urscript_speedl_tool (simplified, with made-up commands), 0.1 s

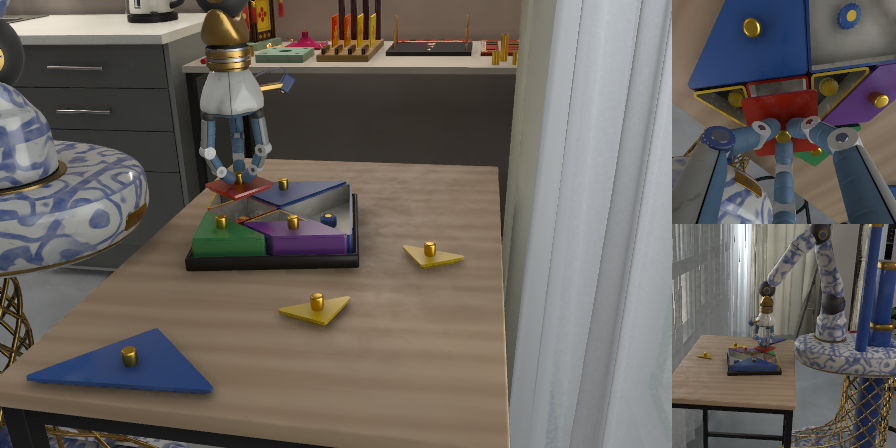R -151 307 910, 0 100 0, 11 0 -99, 9, tips 0 -13 146, 10 6 146, -12 7 146. Base. Camera 409, -1 40 92, 100 3 0

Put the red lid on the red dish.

speedl(in_tool([-0.001, -0.007, 0.004, 0.00, 0.00, 0.00]), a=5)
rq_move(255)
set_thumb([0.000, 0.000, 0.000])
set_index([0.000, 0.000, 0.000])
set_middle([0.000, 0.000, 0.000])
set_base([0.000, 0.000, 0.00])
